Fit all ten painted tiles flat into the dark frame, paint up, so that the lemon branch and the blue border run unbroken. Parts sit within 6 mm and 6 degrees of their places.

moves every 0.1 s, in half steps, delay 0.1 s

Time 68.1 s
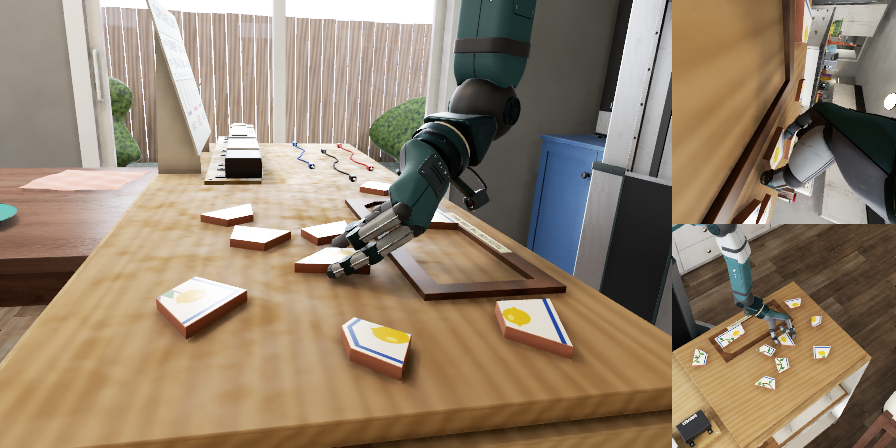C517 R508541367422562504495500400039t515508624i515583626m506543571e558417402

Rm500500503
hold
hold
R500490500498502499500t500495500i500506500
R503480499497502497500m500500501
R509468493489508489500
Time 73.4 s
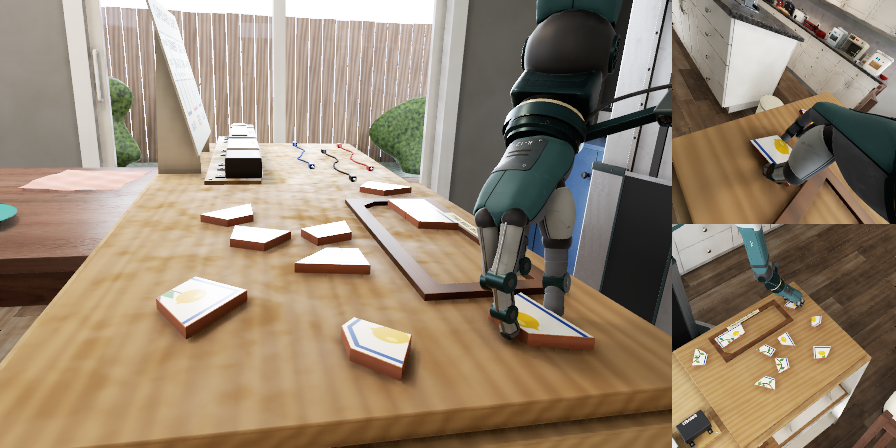C517 R545540338510599488427499432026t516518624i515575625m506544566e573405388

R502484494522458522500
R502474501512474513500
R501470524503496503500t500505499i501494499
R499468551495514496500
R496474585490528492500
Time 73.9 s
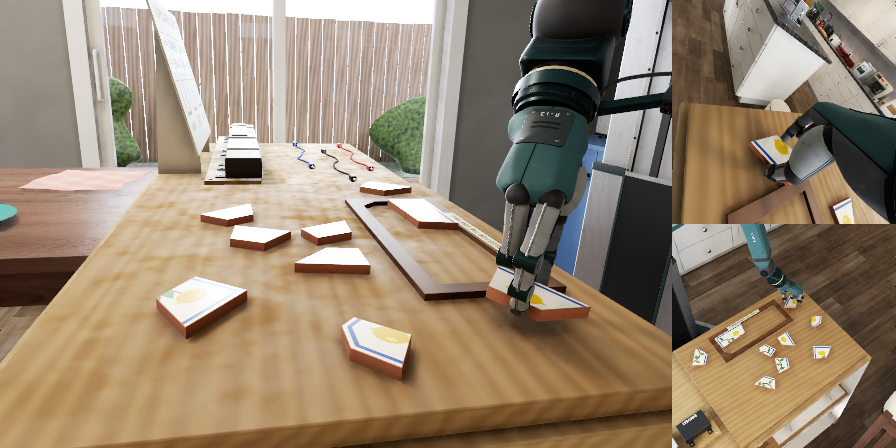C517 R545534343502600498438500421026t515518624i515575625m506544566e573397389

R495486610487538488500
R494498623486544486500
R494506623487544488500
R495512608488538491500
R496518587490532492500
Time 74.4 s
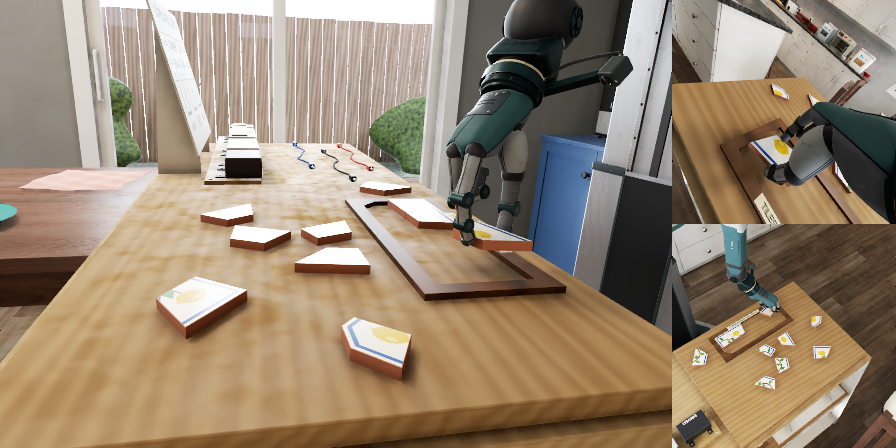C517 R544533372509598483414499449026t514518624i515574625m506544566e562394399

R496516554493520495500
R497512525499510497500
R498506510
Rt501506500i500495500
hold
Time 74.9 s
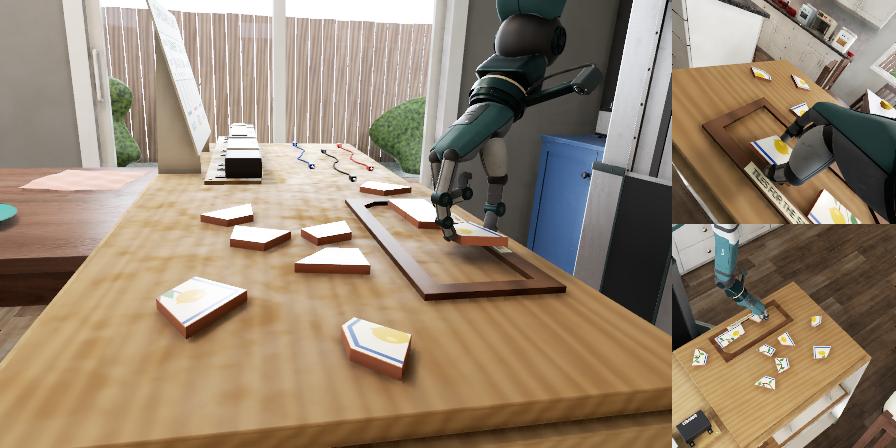C517 R543536379510598480409501458026t514518624i515574625m506544566e559397402

hold
R500500500
hold
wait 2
R498506499502502494500
R497512497506504490500
